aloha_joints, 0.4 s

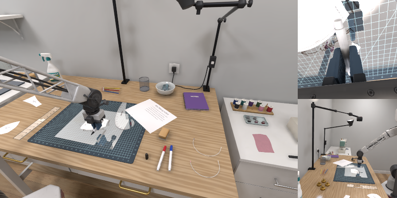R joints -32 -34 60 107 0 48 -12, 440 258 52, 0 0 -100, 69 -73 0, 11. Camera 384 -425 624, 41 73 -55, 86 -51 -3
[-0.550, -0.596, 1.042, 1.868, -0.001, 0.829, -0.207, 0.12]

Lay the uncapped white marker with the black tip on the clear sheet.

[-0.549, -0.591, 1.048, 1.868, 0.000, 0.817, -0.209, 0.00]
